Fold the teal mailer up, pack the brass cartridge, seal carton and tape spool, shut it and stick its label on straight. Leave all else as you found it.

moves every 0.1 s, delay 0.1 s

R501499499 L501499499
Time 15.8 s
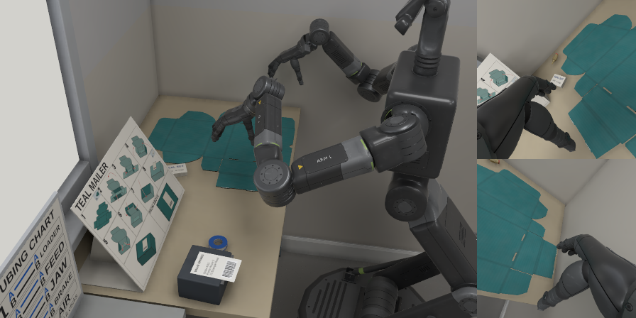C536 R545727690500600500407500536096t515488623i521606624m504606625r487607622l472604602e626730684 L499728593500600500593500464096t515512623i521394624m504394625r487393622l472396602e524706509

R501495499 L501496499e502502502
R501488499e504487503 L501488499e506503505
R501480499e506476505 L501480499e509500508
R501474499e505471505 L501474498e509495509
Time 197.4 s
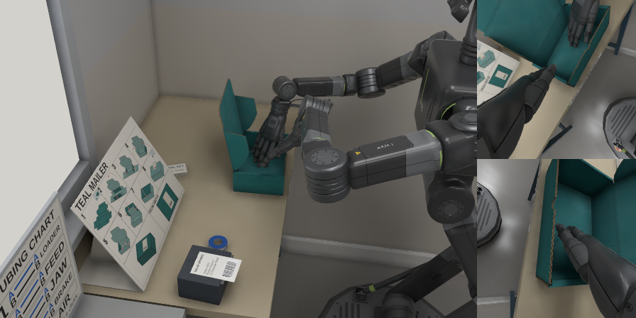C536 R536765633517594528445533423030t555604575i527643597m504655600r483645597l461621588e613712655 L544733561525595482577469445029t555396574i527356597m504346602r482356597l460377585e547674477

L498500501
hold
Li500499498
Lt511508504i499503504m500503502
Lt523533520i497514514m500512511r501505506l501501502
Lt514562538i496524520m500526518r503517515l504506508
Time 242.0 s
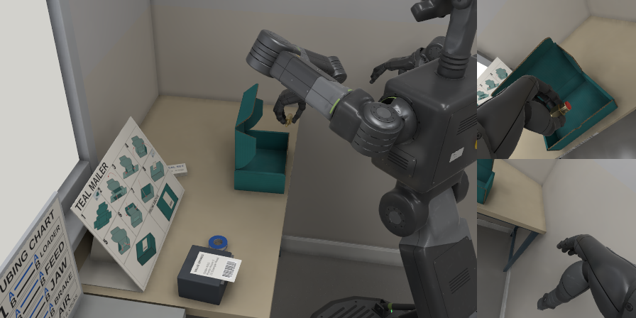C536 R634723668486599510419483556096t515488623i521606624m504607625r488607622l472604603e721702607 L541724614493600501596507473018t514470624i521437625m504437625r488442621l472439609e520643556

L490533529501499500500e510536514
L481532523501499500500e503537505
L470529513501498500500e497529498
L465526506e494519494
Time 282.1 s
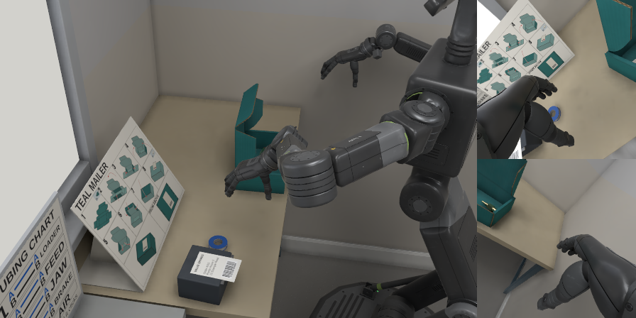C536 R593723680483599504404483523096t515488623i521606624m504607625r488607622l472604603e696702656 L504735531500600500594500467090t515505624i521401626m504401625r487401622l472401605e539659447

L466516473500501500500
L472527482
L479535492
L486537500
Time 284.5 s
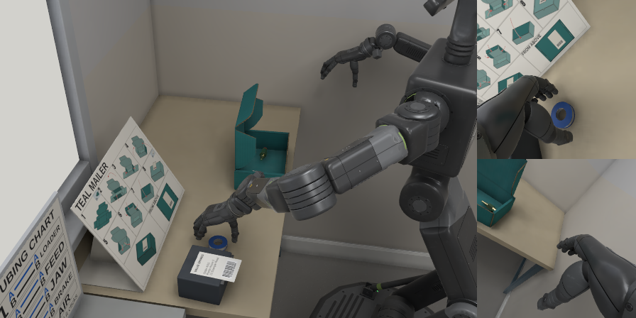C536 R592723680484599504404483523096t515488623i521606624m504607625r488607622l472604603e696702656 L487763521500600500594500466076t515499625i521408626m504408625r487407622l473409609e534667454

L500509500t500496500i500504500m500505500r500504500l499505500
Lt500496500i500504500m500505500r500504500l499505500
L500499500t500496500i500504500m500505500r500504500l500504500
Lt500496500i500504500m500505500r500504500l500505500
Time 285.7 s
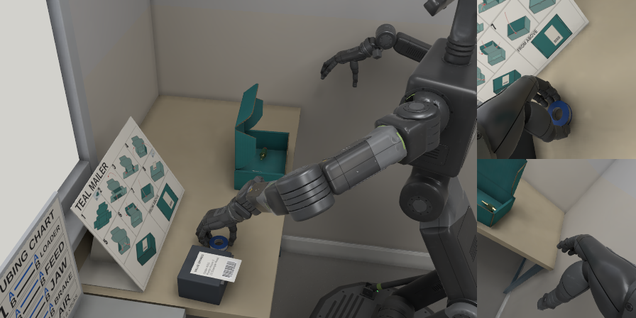C536 R592723680484599504404483523096t515488623i521606624m504607625r488607622l472604603e696702656 L487766521500600500594500466050t515489625i521425626m504423626r488424622l473430609e533669455

Lt500498500i500501500m500501500r500506500l500502500
Lt500487499i500504499m500504499l500496500
Lt501477497i500509498m501506498
Lt502472495i500514497m501508498l500496500
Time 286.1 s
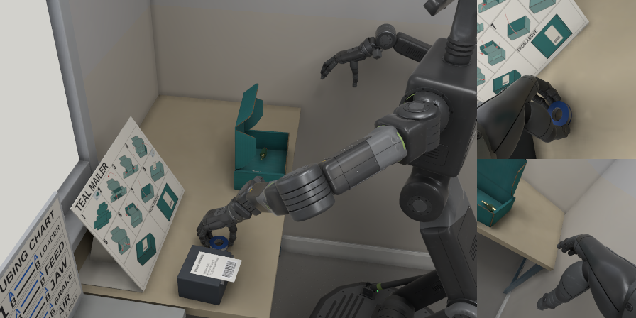C536 R592723680484599504404483523096t515488623i521606624m504607625r488607622l472604603e696702656 L487766521500600500594500466047t515487624i521426626m504423626r488430622l473431609e533669455

Lt502474495
Lt502474494i499517496m500511497r500505498l500502500
Lt500476494m500514497r501508498l500504500
Lr501507498
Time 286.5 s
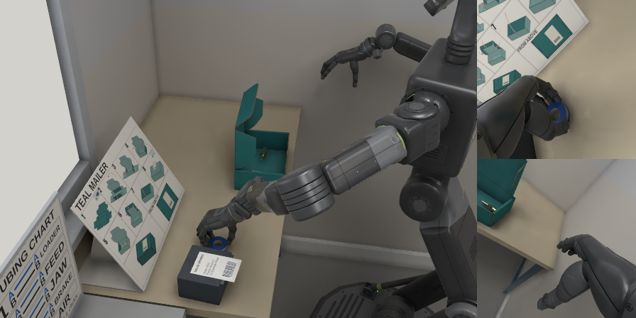C536 R592723680483599504404483523096t515488623i521606624m504607625r488607622l472604603e696702656 L487766521500600500594500466039t517482624i521431625m504424625r487430622l473430609e533669455

Lt499476494
Lt498475494i499512497m501512497
hold
hold
hold
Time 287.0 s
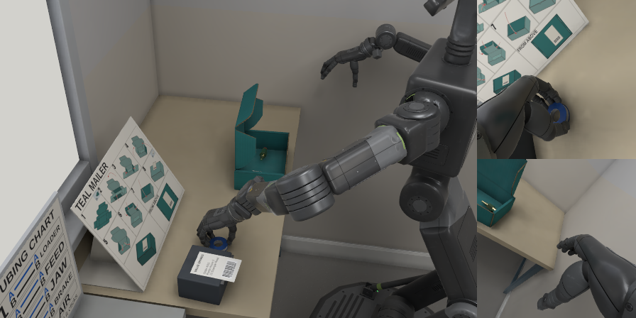C536 R592723680483599504404483523096t515488623i521606624m504607625r488607622l472604603e696702656 L487766521500600500594500466039t517483624i521432625m504426626r487431621l473432609e533669455

L500500499
hold
hold
L500500500
Lt497474493i499511497m500511497r501504499
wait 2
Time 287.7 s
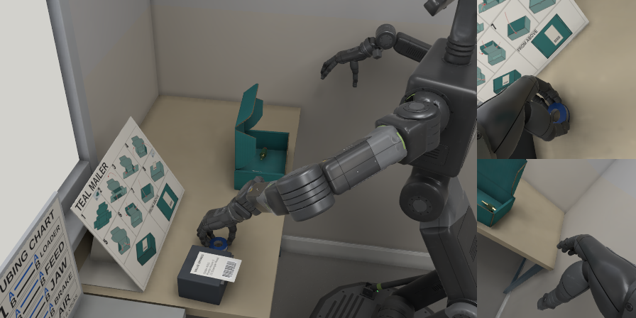C536 R592723680483599504404483523096t515488623i521606624m504607625r488607622l472604603e696702656 L487766521500600500594500466039t516483624i521432625m504426626r487431621l473432609e533669455

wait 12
Lt497474494
hold
hold
hold
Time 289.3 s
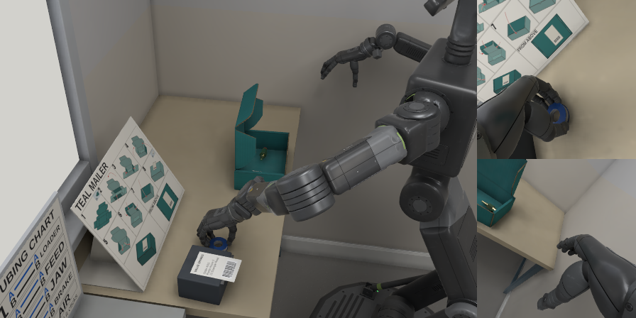C536 R592723680483599504404483523096t515488623i521606624m504607625r488607622l472604603e696702656 L487766521500600500594500466039t515483624i521432625m503426626r487431621l473432609e533669455

hold
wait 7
Li500509498
hold
hold
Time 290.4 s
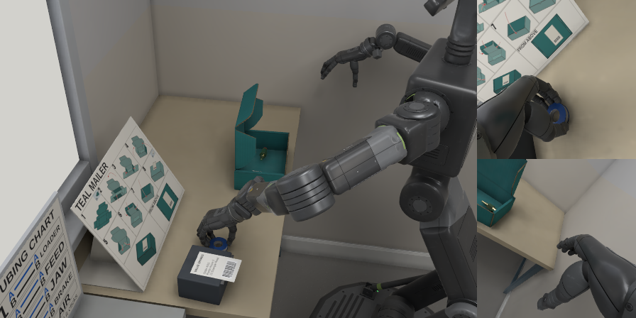C536 R592723680483599504404483523096t515488623i521606624m504607625r488607622l472604603e696702656 L487766521500600500594500466039t515483624i521433625m503426626r487431621l473432609e533669455

hold
hold
hold
hold
hold
hold
hold
hold
hold
hold
hold
hold
hold
hold
Lt499474494m501512497
hold
hold
hold
hold
hold
hold
hold
hold
hold
hold
Lt500473494i499509498m501512496
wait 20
L500492500
L501483500500501500500
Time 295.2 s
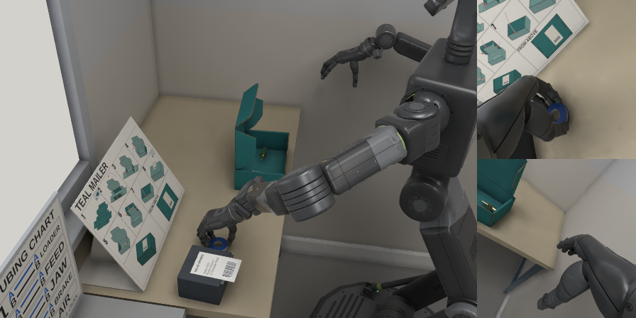C536 R592723680483599504404483523096t515488623i521606624m504607625r488607622l472604603e696702656 L487766521500600500594500466039t515483624i521433625m504426625r487431621l473432609e533669455

L502475499t501473493r501504500
L504470498
L507465498
L508461497
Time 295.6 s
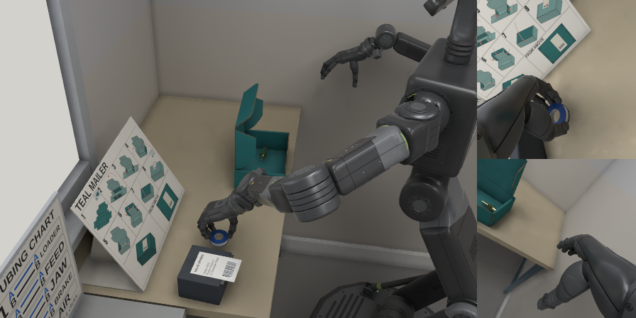C536 R592723680484599504404483523096t515488623i521606624m504607625r488607622l472604603e696702656 L488757521500600500594500465039t516483624i521433625m504426626r488431622l473432609e536665451

L509459497t500474494i499510497r501505499
L511461500
L521475514e502494497
L531489529500499500500e488496512
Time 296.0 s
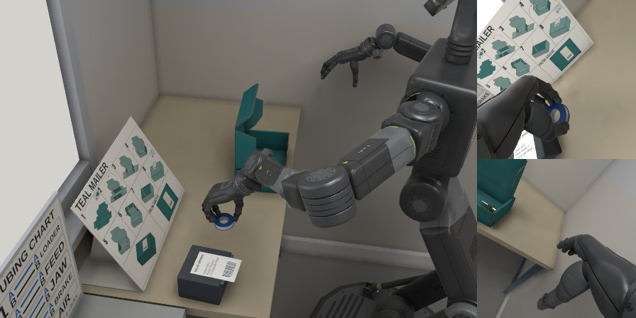C536 R592723680483599504404483523096t515488623i521606624m504607625r488607622l472604603e696702656 L492740520500600500594500465039t516483624i521433625m504426626r488431622l473432609e543661443

L536496537e480498522
L537497538500499499500e477500528
L538497537500499499500
L538497536500499500500
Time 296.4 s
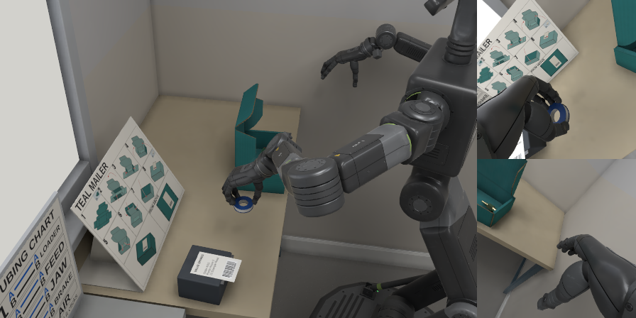C536 R592723680483599504404483523096t515488623i521606624m504607625r488607622l472604603e696702656 L506737534500600500594500466039t516483624i521433625m504426626r488431622l473432609e536660451

L538497536500499500500
L538497537e475505551
L538497537500499500500e476503556
L536497537
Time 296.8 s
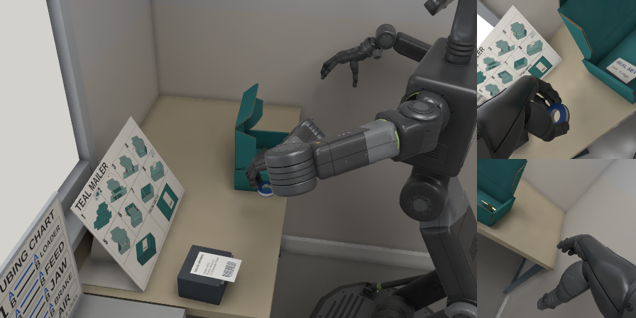C536 R592723680484599504404483523096t515488623i521606624m504607625r488607622l472604603e696702656 L523735549500600500595501468039t516483624i521433625m504426626r488431622l473432609e525662469

L533498540499499499500
L527499544500498499500e491509566
L517500547e497507562
L508501549500499500500e501506555
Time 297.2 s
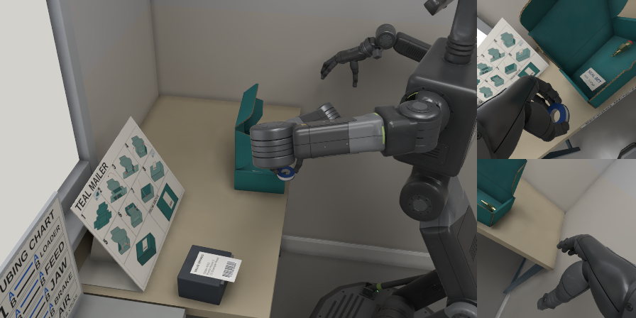C536 R592723681484599504404483523096t515488623i521606624m504607625r488607622l472604603e696702656 L537735567500600500595500470039t516483624i521433625m504426626r488431622l473432609e518666496

L504502551500499500500e505505553
L502501551500498500500
L501502551
L499503550501499500500
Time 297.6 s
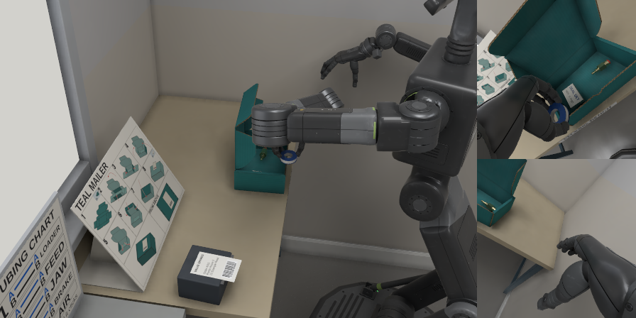C536 R592723681484599504404483523096t515488623i521606624m504607625r488607622l472604603e696702656 L540736589500600499596500472039t516483624i521433625m504426626r488431622l473432609e520668519

L493507545501498500500e513505536
L485512537
L474518524501499501500
L466523512501499501500
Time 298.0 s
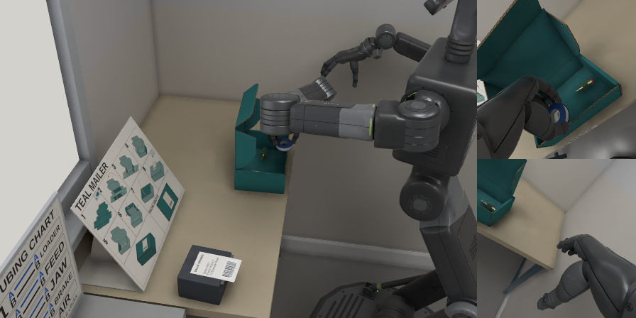C536 R592723681484599504404483523096t515488623i521606624m504607625r488607622l472604603e696702656 L537739609500600499597499475039t516483624i521433625m504426626r488431622l473432609e526671535

L466526503501499500500
L472528499501499500500e502512499
L483528497
L493527497
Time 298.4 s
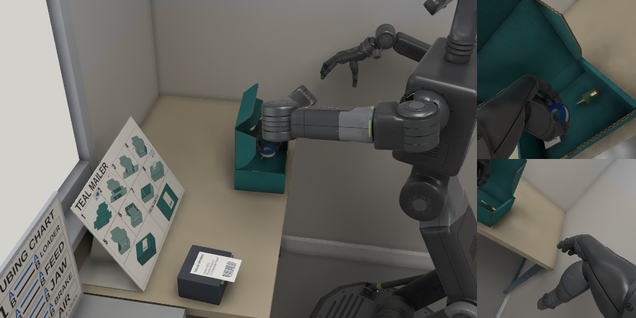C536 R592723681484599504404483523096t515488623i521606624m504607625r488607622l472604603e696702656 L524751613501600499597499476038t516483624i521433625m504426626r488431622l473432609e527677535

L499525497
L500522498
L500519498
L500514498
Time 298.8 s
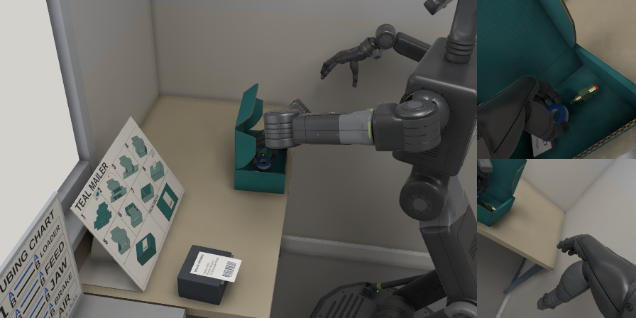C536 R592723681483599504404483523096t515488623i521606624m504607625r488607622l472604603e696702656 L522762613500600500597500476038t516483624i521433625m504426626r488431622l473432609e529683535

L500507498
hold
hold
hold
